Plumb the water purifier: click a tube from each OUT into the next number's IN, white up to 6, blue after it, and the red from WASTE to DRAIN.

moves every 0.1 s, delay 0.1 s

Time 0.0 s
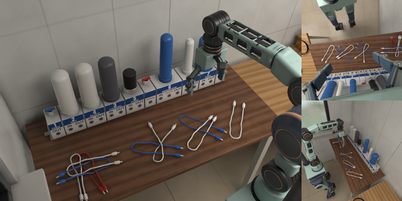C548 R554711463500600500415500447138e607645393

hold
B500501500
B500503499
B501506499
B502510498
B502513498
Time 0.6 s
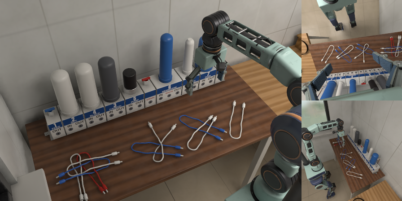C548 R553711463500600500415500447138e605645392

B502515497
B502518496
B503521496
B504524496
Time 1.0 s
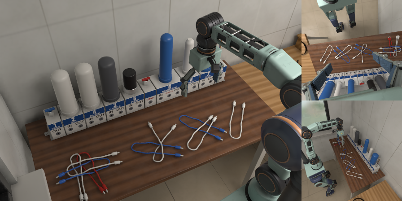C548 R547711460500600500414500448138e598645389

B504526495
B504528494
B504530494
B504532494
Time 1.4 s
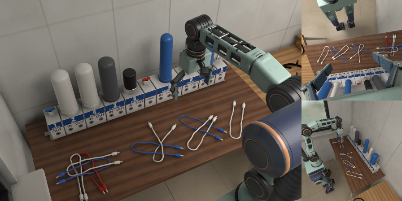C548 R537711457500600500414500450138e586645385

B505533494
B505535493
B505536493
B506538493
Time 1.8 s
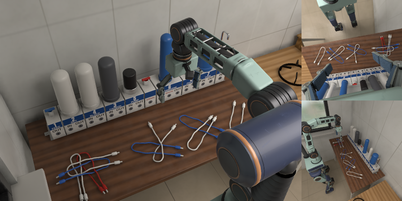C548 R524711452500600500413500451138e572645379

B506539493
B506538493
B505538492
B506539492
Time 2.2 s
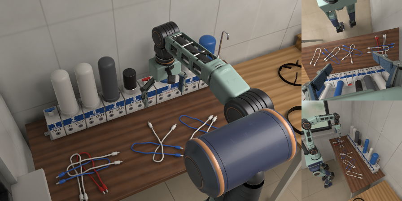C548 R510711448500600500412500453138e556645373

B506539492
B505538493
B505537493
B505535493
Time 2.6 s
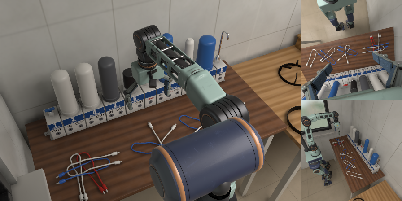C548 R496711443500600500410500456138e540645368

B505534493
B505533494
B505533494
B504530494
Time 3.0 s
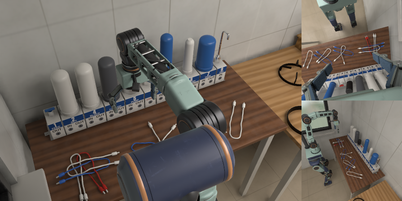C548 R483711440500600500410500457138e526645363

B504527495
B504525495
B503523496
B503520496
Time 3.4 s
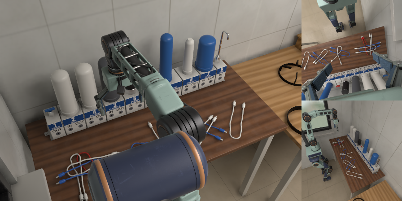C548 R473711437500600500409500459138e516645360

B503518497
B502515497
B501512498
B501508498
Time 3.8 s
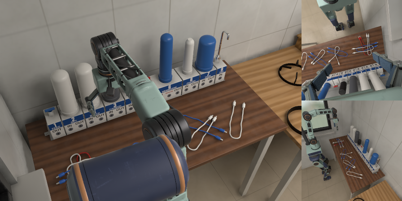C548 R467712435500600500408500460138e509645358

B501505499
hold
hold
hold
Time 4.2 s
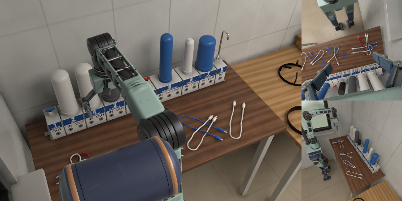C548 R465711435500600500408500460138e508645358

R499512503500502500460
R497525507501505500460
R496538510502512501460
R495547512504521502460
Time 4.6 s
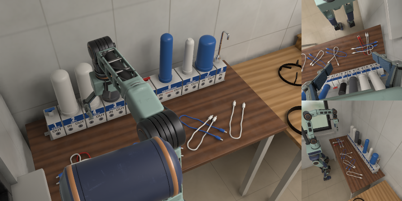C548 R465719437500600501406500465126e507646360

R495552513506528501460
R494554514506532501460
R493553514507532500460
R494553514507532499460
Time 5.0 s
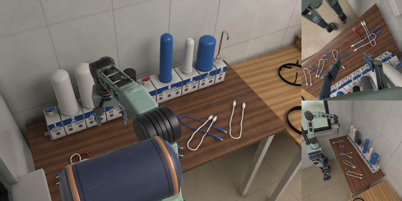C548 R462742443501600508400500508070e504647365

R493555514507533499473
R493554514506533498500
R493553514506532497500
R493553514506532497500
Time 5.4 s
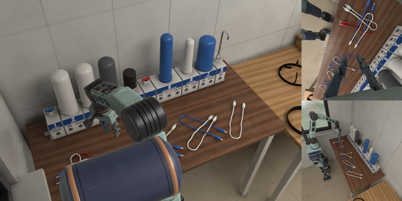C548 R460766449511598514416501555036e492652378

R493555515505533496500
R493554515505532496500
R493550514504528496500
R494545512503522496500
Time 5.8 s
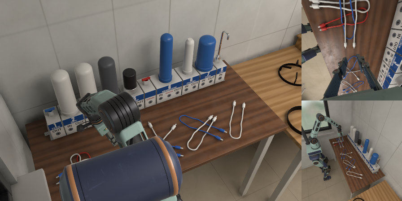C548 R457790455524596513452501588036e474666392

R496538510502514498500
R497531508501507500500
R498521504501502500500
R500514501
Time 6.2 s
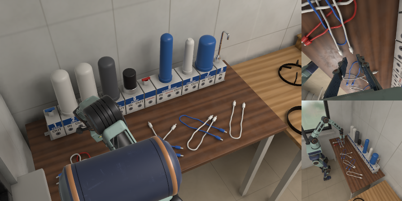C548 R455805459529595509469501595036e465677399

R499506501
hold
R500500500
hold
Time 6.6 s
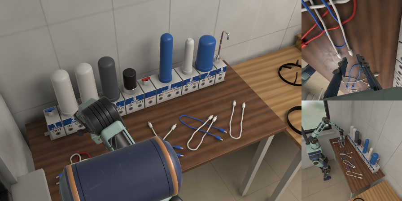C548 R455808459530595510469500595036e465678399

R500501500500500501500
R500507499499499503500
R500514498498498506500
R499519498497497508500
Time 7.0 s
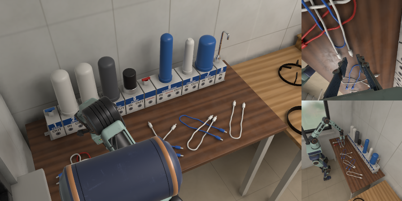C548 R455810459526596509468500595036e466678401

R499521499497496508500
R500519499498497505500
R500515499
R499511500500500501500
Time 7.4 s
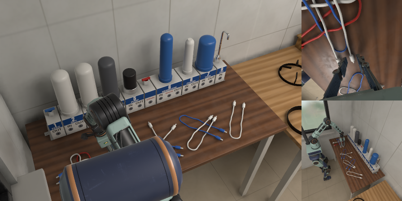C548 R455818458517598507464500593036e469681406

R500507500
R500504500
hold
hold
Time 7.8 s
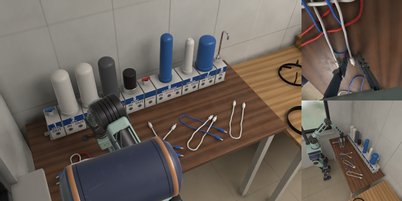C548 R455820458517598507464500593036e469682406

R500503500
R500501500500500500490
R500501500500500500490
R500501500501500500490
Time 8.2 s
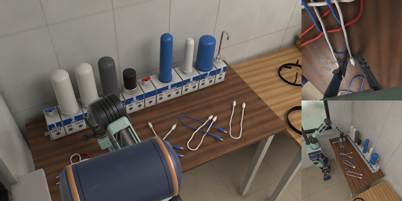C548 R455820459517598506464500593030e469682407

R501501500501500500470
hold
R500501501
hold
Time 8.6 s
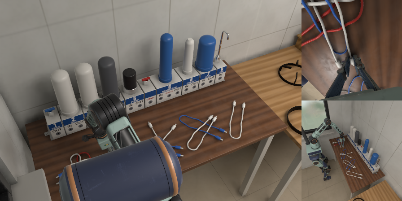C548 R455820458517598507464500593015e469682406

hold
hold
hold
R500488500
R498475501
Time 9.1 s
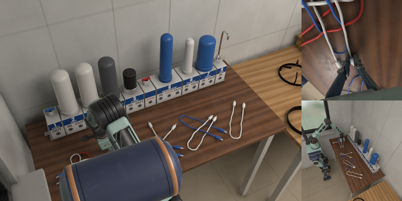C548 R455820458517598507464500593014e469680405

R492461502500499500500
R485452503500496499500
R478447504500490499500
R473446505500485498500
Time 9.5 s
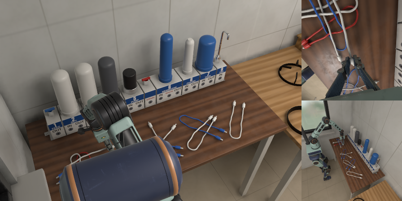C548 R450801460517598508459499591014e473671398

R469446506500482498500e507487488
R468448506501479498500
R469446506503478497500
R470446503505478495500
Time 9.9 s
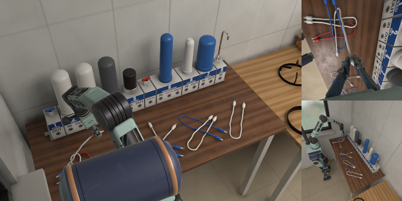C548 R437777462516598515434500575014e475666392

R471445502506478494500
R473444501507478495500
R476443500508478496500
R479441498509478496500
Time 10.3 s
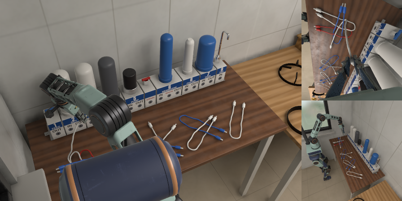C548 R424753463516594529413500549014e475661384

R481440496509479497500
R483442496507479498500
R480442496505478499500
R477453496503479499500
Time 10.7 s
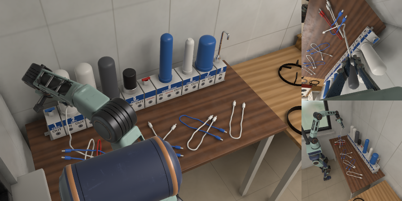C548 R416726462508589545402500517014e480656377

R476494497502478500500
R479538500501478500500
R485559502499478500500
R490564503497479500500
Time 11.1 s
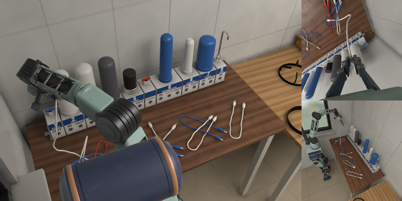C548 R406729461493588547401501484014e482656378

R492564503495482499500
R492566502493486498500e491517530
R491566502492492497500
R490565503492496497500
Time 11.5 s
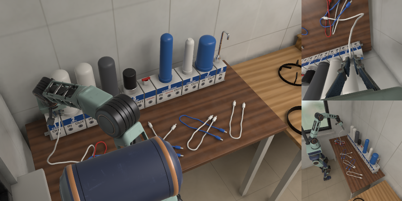C548 R402757462485592537408501461014e477663389

R489564502494499498500
R490564502496500499500
R491564502
R490559504
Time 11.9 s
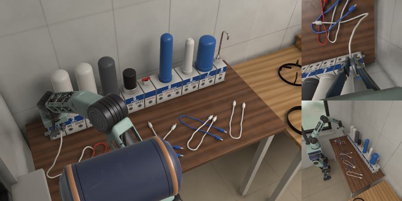C548 R398785464487595528409500459014e467676400

R491553506500500500500
R491546510
R492535513
R493524515
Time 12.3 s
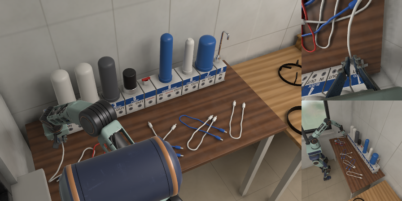C548 R394808467488595528409500459014e459691406

R494515514
R495508511
R497503506
hold
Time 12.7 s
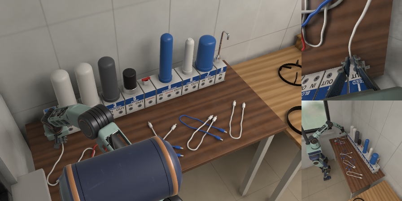C548 R391814473487595528409500459014e457697409

hold
hold
hold
R498498500
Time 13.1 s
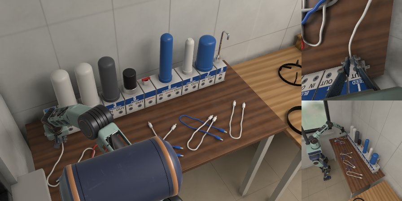C548 R391814473487595528409500459014e457697408

R495498501
R494500505
R495502509
R497501508
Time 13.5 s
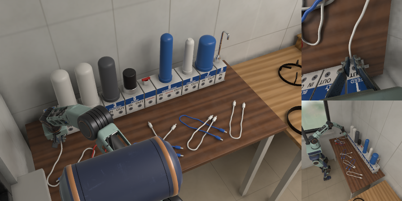C548 R389813474488595528409500459014e456700409

R498500505
R498499504
R497499504
R497499504
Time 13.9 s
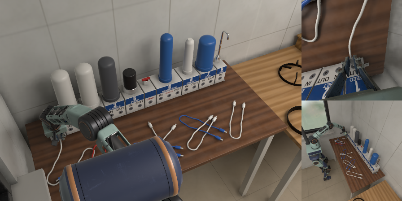C548 R388813477487595528409500459014e456702410

R498499504
R499500504
hold
hold
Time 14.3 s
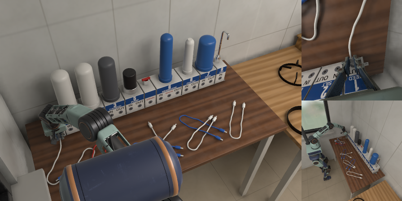C548 R388813477488595528409500459014e456703411

R498499506
R496498509502500501500
R495497510
R495496511503500501500
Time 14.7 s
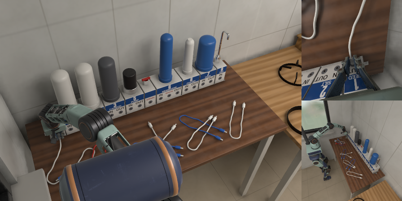C548 R387813478488595528409500459014e456704411

R494496514503500502500
R494495514504500502500
R494495513
R494495512
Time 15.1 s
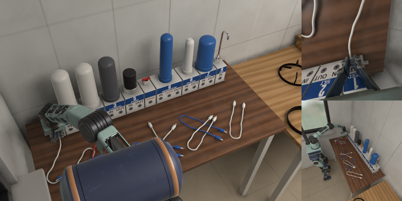C548 R387813480488595528409501459014e455706411

R496496508503500503500
R498497504502500502500
R499498502501500501500
R500498500
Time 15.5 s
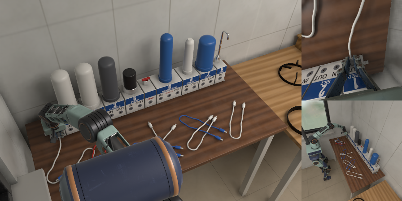C548 R387813480488595528409500459014e456704411

R501498499
hold
hold
R500498501500500500500
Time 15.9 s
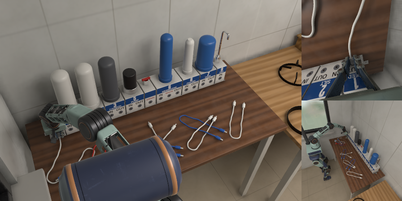C548 R387813480487595529409500459014e456704411

R499499502500500500522
R499499502500500500500
hold
hold
